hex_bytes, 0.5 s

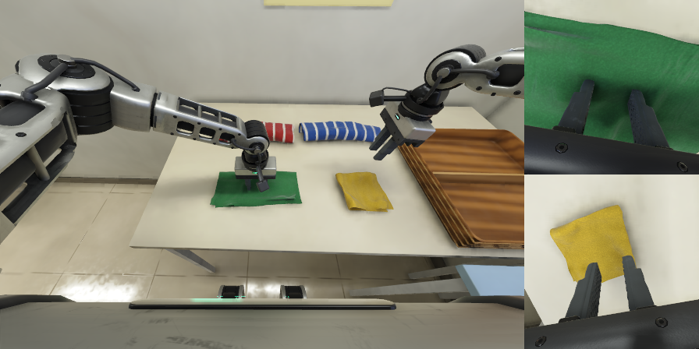R 310 345 324, -9 100 0, 4 0 100, 25. L -18 482 299, 0 100 0, -100 0 0, 39. Base. Head 0 54. Camera 496, 0 81 58, 100 0 0

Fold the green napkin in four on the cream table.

800800800800800800C6280A7FE8247E47FE800AD1800800800800800
